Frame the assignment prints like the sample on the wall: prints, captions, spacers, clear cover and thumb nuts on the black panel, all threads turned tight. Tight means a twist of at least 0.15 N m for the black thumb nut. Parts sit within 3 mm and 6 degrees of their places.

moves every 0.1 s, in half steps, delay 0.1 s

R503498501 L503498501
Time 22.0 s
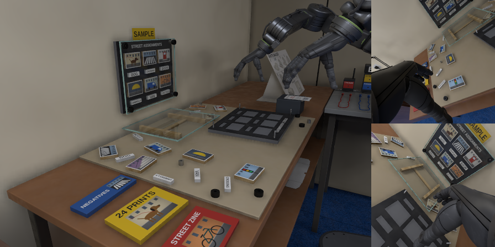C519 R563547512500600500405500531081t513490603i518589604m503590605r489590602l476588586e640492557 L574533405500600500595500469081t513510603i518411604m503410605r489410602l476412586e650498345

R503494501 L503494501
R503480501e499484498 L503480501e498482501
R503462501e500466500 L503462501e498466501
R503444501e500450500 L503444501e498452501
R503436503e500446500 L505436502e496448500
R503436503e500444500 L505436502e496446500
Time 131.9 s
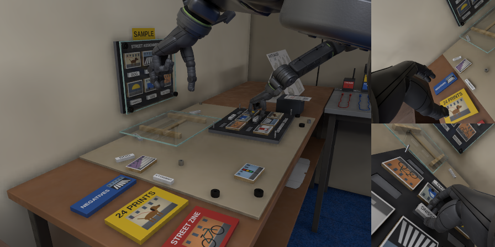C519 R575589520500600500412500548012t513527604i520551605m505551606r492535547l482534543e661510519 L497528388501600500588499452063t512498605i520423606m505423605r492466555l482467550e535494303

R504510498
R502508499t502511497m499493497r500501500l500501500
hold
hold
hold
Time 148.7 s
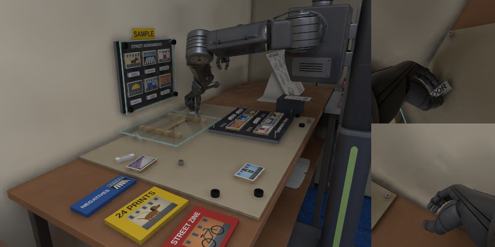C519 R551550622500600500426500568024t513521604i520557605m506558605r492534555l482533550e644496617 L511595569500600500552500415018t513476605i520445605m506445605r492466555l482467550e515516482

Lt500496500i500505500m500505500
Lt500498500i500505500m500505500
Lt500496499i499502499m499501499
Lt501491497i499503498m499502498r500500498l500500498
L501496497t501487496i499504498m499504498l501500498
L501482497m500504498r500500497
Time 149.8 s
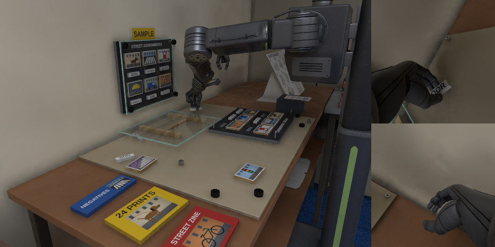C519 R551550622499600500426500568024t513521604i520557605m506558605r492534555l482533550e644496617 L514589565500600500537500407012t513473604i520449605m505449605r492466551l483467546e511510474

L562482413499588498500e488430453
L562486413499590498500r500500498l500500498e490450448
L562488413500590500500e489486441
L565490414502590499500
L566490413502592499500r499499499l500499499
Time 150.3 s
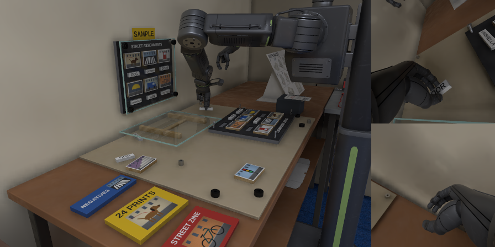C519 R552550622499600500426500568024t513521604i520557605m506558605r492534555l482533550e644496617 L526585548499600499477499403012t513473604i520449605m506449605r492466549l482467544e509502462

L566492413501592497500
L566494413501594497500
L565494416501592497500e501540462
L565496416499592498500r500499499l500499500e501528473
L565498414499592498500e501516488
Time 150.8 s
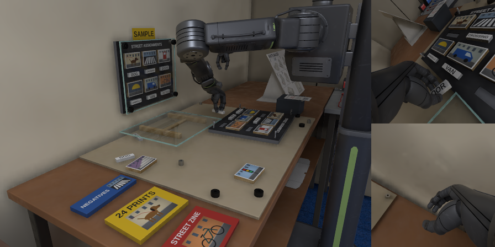C519 R551550622500600500426500568024t513521604i520557605m506558605r492534555l482533550e644496617 L539584531499600500424499435012t513473604i520449605m506449605r491465548l482466543e508510451

L565500414499592498500
L564502412499592498500
L565504414497592499500
L565506414497592499500
L563508415497592499500e500506524
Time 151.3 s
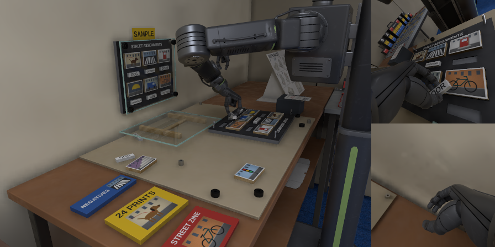C519 R551550622500600500426500568024t513521604i520557605m506558605r492534555l482533550e644496617 L551585514499600501400499493012t513473604i520449605m506449605r491465547l482465543e508512450

L560514418497588499500e499500533
L551520429497576499500e501498541
L542526442499560498500e502500539
L527520462499538498500e503506527
Re498506501 Le502504514
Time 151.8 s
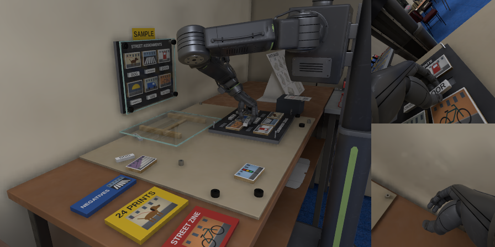C519 R552550622500600500426500568024t513521604i520557605m506558605r492534555l482533550e644496617 L562588500500600500410500545012t513473604i520449605m506449605r491465547l482465543e508513457

L507504490
hold
L501500497500502500500
hold
hold
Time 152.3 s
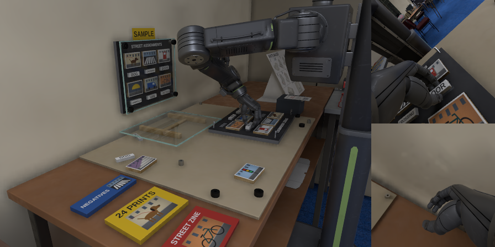C519 R551550622499600500426500568024t513521604i520557605m506558605r492534555l482533550e644497617 L563589498500600500413500550012t513473604i520449605m506449605r491465547l482465543e508513457

hold
L501502497500498500500
L501506497500496500500
L501510497
L501510497
hold
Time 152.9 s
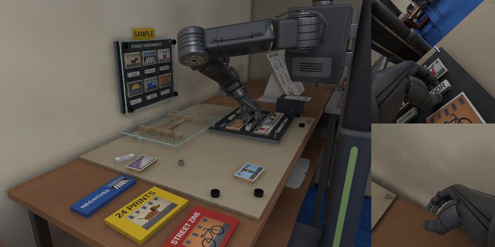C519 R551550622499600500426500568024t513521604i520557605m506558605r492534555l482533550e644497617 L563591498500600500412500548012t513473604i520449605m506449605r491465547l482465543e508514457

L502504499
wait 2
L501500497
hold
Lt500494498i499503499m500503499
Lt501500500i500500501m500501500
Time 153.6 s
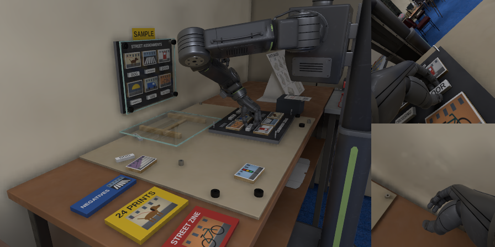C519 R551550622499600500426500568024t513521604i520557605m506558605r492534555l482533550e644497617 L563591498500600500412500548012t513473604i520449605m506449605r491465547l482465543e508514457

Lt500501500i500499500m500499500
Lt500502500i500498500m500498500
Lt500502500i500497500m500497500
Lt500503500i500497500m500497500
Lt500504500i500496500m500497500
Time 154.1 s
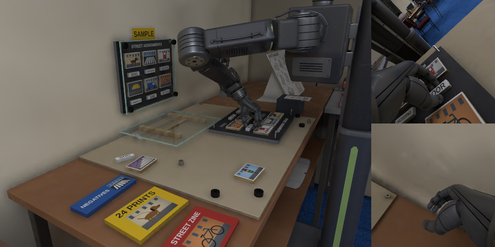C519 R551550622499600500426500568024t513521604i520557605m506558605r492534555l482533550e644497617 L563591498500600500412500548017t513476604i520447605m506446605r491465547l482465543e508514457

Li500496500
Lt500503500i500498500
Lm500498500
L501490497
L501472497t501500500
L483458490501488502500t500500501i500499500m500498500r500501503l500500502
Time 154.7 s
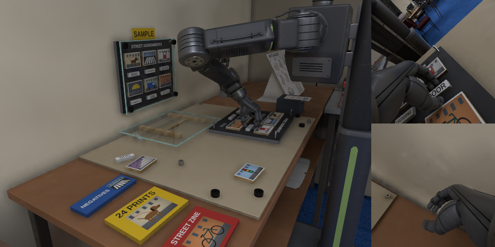C519 R551550622499600500426500568024t513521604i520557605m506558605r492534555l482533550e644497617 L563590498500600500412500548024t513480604i520443605m506443605r491465547l482465543e508513457

L451456474501466502500t499500500l500502504
L417466456500442500500t499500500i500499500r500502504l500501503
L391476443500426500500r500501505l501502504e519472338
L377486437500416500500l501501503e536482335
L372490435500412500500e548486347
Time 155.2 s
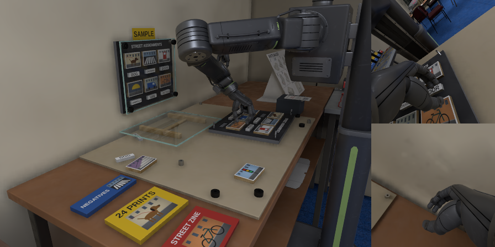C519 R551550622499600500426500568024t513521604i520557605m506558605r492534555l482533550e644497617 L549583492500600500402500519025t513479604i520442605m506442605r492467553l482467548e510508432

L372494435500410500500l500500502
L372496435498412501500r500500501
L372498435498412501500
L370498435498412501500
L369500434498410501500
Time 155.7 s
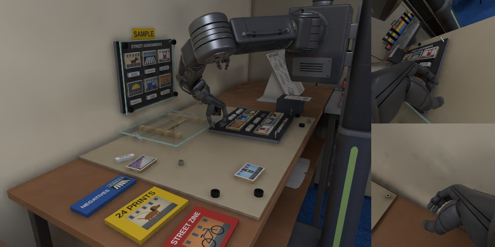C519 R551550622499600500426500568024t513521604i520557605m506558605r492534555l482533550e644497617 L523582479501600500409501458025t513479604i520442605m506442605r492467555l482467550e522507407

L369500434498410501500
L369502434499410503500
L370502435499410503500
L370502435499410503500
L371502437501410502500
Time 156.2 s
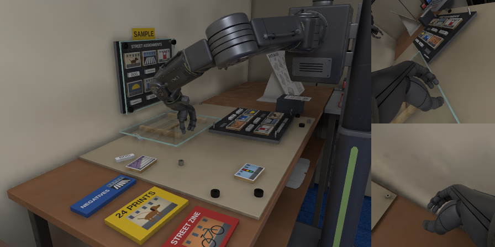C519 R551550622500600500426500568024t513521604i520557605m506558605r492534555l482533550e644497617 L497583466501600500452500412025t513479604i520442605m506442605r492467555l482467550e529508398

L370506435499410503500e501498497
L371506437499410503500e494498505
L369508438499410503500e486498513
L369510438498412501500e479500522
L377512441499416503500
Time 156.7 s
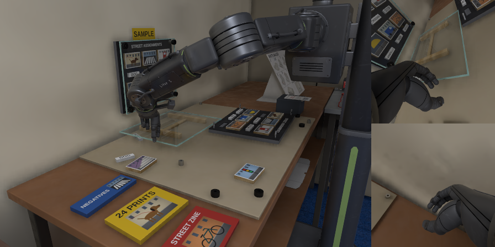C519 R551550622500600500426500568024t513521604i520557605m506558605r492534555l482533550e644497617 L470584453501600500513500401025t513479604i520442605m506442605r492467555l482467550e528508399

L391516448499426503500
L417516462499444503500
L452510480499466503500
hold
hold
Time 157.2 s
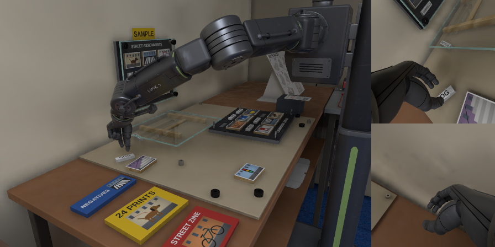C519 R551550622500600500426500568024t513521604i520557605m506558605r492534555l482533550e644497617 L452587444501600500552500415025t513479604i520442605m506442605r492467555l482467550e525509403

L501500502
hold
L503504501500500500500
L503522501
L503542501
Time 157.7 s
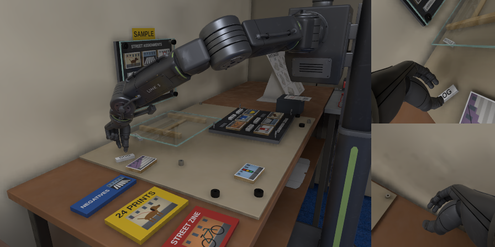C519 R551550622500600500426500568024t513521604i520557605m506558605r492534555l482533550e644497617 L452587444500600500553500415025t513479604i520442605m506442605r492467555l482467550e524510403

L503546503
L503538501t500497500i500503500m499502500
L503522501t500495500i500505500m499508500
Lt500495500i500505500m500510500
Lt500496500i500505500m500504500
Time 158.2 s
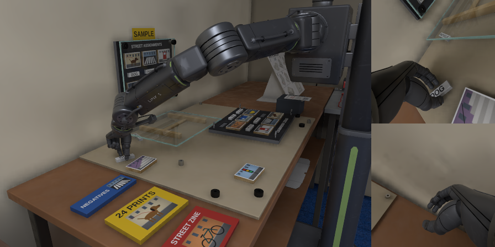C519 R551550622500600500426500568024t513521604i520557605m506558605r492534555l482533550e644497617 L452595445500600500553500415018t513476605i520446605m505446605r492467555l482467550e523513406

Li500505500m500501500
Lt500496499i500502499m500501499
Lt501491497i499503498m500504498r500499498l500500498
Lt501488496i499504498m500506498r500500497l501500498
L503496501
